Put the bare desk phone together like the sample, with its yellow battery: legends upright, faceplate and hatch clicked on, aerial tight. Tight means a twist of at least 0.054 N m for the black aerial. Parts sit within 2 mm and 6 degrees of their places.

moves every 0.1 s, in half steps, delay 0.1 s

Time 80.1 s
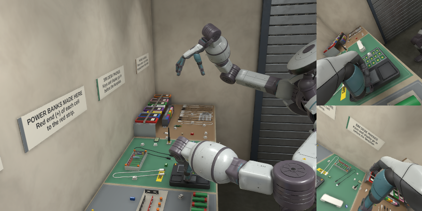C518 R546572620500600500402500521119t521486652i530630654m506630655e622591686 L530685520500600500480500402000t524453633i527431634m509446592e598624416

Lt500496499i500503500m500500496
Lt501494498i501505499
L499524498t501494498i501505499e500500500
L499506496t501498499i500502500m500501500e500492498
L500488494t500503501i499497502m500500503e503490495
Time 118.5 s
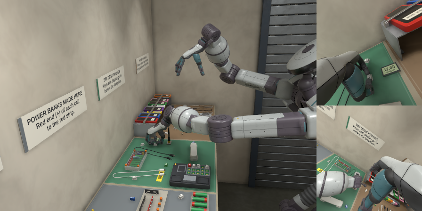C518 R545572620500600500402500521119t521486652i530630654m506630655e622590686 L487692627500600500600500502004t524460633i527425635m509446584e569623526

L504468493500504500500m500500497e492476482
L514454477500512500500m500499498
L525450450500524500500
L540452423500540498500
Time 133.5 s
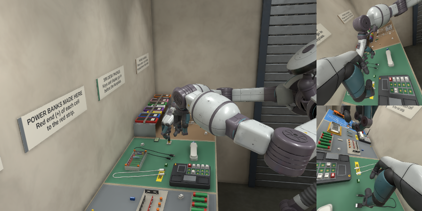C518 R509661576501600501433501426020t524528635i526583634m508554592e608630666 L520623532501600501530500405010t524463633i526420636m509445593e593593421

R463596452498444500500t500502499 L443400473
R467582459500450502500 L450412477e482462533
R475562469500462502500 L463434483e487464526
R484540480500474502500 L476454490
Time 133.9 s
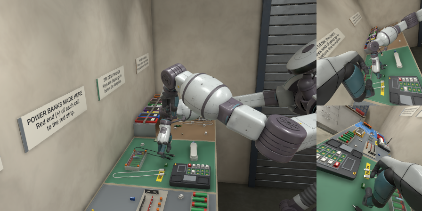C518 R501681566501600500468500405022t524529633i525587635m508555593e600639648 L508602526500600501532500405010t524463633i526420636m509445593e589585428

R494518490 L489476495
hold
R500500500502500500500 L500500500
hold
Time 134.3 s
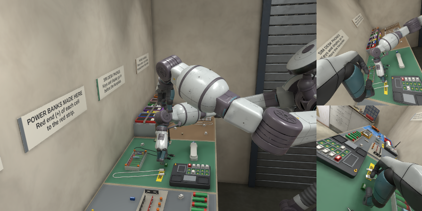C518 R500685564500600500475500403021t524529633i525587635m508555593e599640645 L506598525500600500531500405010t524463633i526420636m509445593e588584430

hold
hold
hold
R501500502
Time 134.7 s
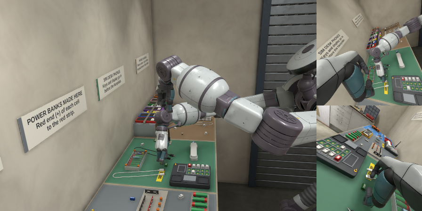C518 R500685564500600500475500403021t524529633i525587635m508555593e599640644 L505598525500600500532500405010t524463633i526420636m509445593e588584430

R505504503
R507506504
R507508504
R507506504
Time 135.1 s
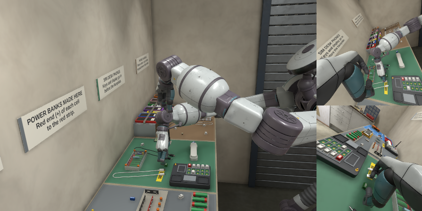C518 R501685565500600500475500403021t524529633i525587635m508555593e600640646 L505598525500600500532500405010t524463633i526420636m509445593e588584430

R507508504
R503510503
R500512500
R500512500
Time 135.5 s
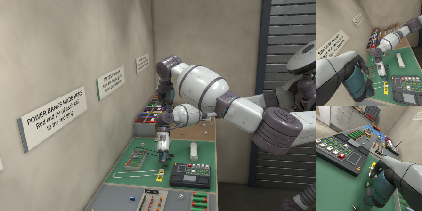C518 R502688565500600500475500403021t524529633i525587635m508555593e601642647 L506598525500600500532500405010t524463633i526420636m509445593e588584430

R500512500
R500510500
R500510500
hold
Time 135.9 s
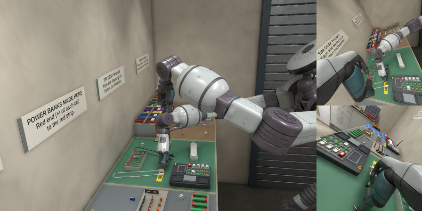C518 R502690565500600500475500403021t524529633i525587635m508555593e601643646 L505598525500600500532500405010t524463633i526420636m509445593e588584430

R500504500
R500504500
hold
R500504500
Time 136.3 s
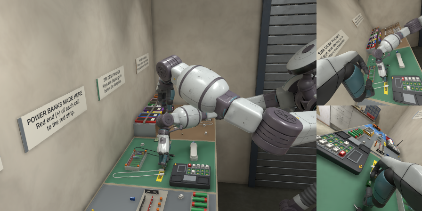C518 R502691565500600500475500403021t524529633i525587635m508555593e601644646 L505598525500600500532500405010t524463633i526420636m509445593e588584430

hold
R500504500
hold
R500504500
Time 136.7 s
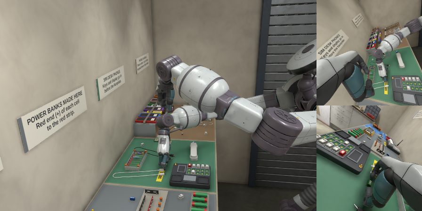C518 R502692565500600500475500403021t524529633i525587635m508555593e601644646 L505598525500600500532500405010t524463633i526420636m509445593e588584430

hold
R500504500
R500504500
R500500500
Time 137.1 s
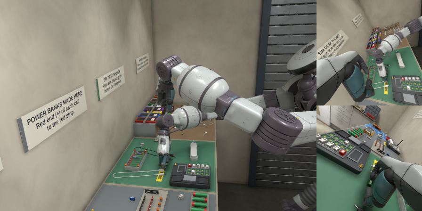C518 R502692565500600500475500403021t524529633i525587635m508555593e601644646 L506598525500600500532500405010t524463633i526420636m509445593e588584430

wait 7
R500502500
hold
R500504500
hold
R500500500
R500500500500500500500
Ri499501501
hold
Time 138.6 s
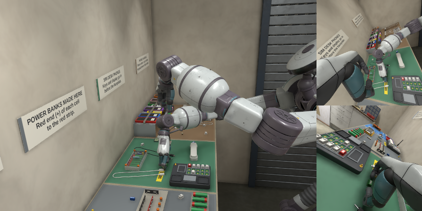C518 R502692565500600500475500403022t524529633i525588635m508555593e601644646 L505598525500600500532500405010t524463633i526420636m509445593e588584430

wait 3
R498494500t500501500i500498499
R498490500t500505500i501494499
R500492500
Ri501495500
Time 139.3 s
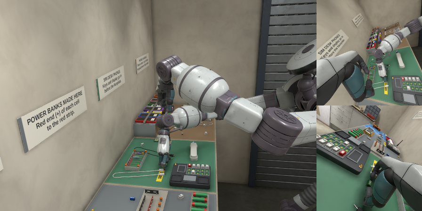C518 R502691565500600500475500403018t524531633i525584635m508555593e601644646 L505598525500600500532500405010t524463633i526420636m509445593e588584430

Ri500496500
Rt500501500i500496500
Rt500502500i500495500
Rt500503500i501496500
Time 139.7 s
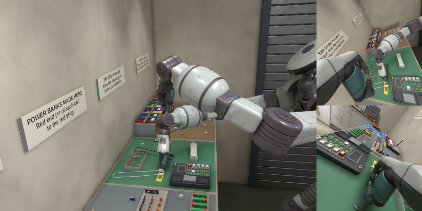C518 R502691565500600500475500403013t524534633i526580635m508555593e601644646 L505598525500600500532500405010t524463633i526420636m509445593e588584430

Rt500504500i501496500
Ri501495500
Rt500503500
Rt500503500i500496500
